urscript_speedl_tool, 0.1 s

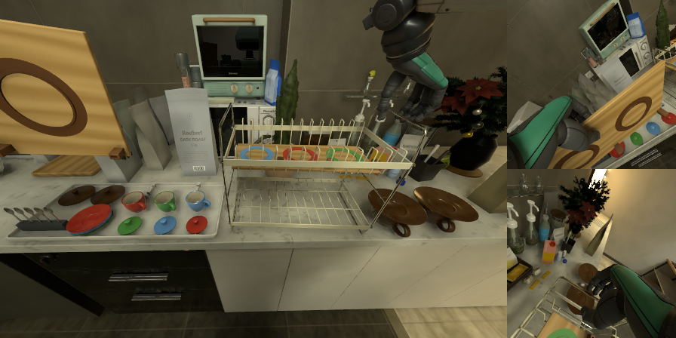R 333 132 404, 0 99 12, 100 0 0, 30, tips 15 25 124, 22 69 126, 4 69 125, -13 70 122, -27 72 109. L -399 -2 249, -1 100 8, 0 8 -100, 2, tips 16 -37 125, 21 -55 125, 4 -53 124, -11 -51 119, -27 -55 108. Base. Head 0 30. Camera 471, 0 59 81, 100 0 0

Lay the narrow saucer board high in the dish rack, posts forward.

speedl(in_tool([0.000, 0.000, 0.000, 0.00, 0.00, 0.00]), a=5) # right
rq_move(177) # right
set_thumb([0.000, 0.000, 0.000]) # right
set_index([0.000, 0.000, 0.000]) # right
set_middle([0.000, 0.000, 0.000]) # right
set_ring([0.000, 0.000, 0.000]) # right
set_little([0.000, 0.000, 0.000]) # right
speedl(in_tool([0.000, 0.000, 0.000, 0.00, 0.00, 0.00]), a=5) # left
rq_move(255) # left
set_thumb([0.000, 0.000, 0.000]) # left
set_index([0.000, 0.000, 0.000]) # left
set_middle([0.000, 0.000, 0.000]) # left
set_ring([0.000, 0.000, 0.000]) # left
set_little([0.000, 0.000, 0.000]) # left
set_base([0.000, 0.000, 0.00])
set_head([0.00, 0.00])
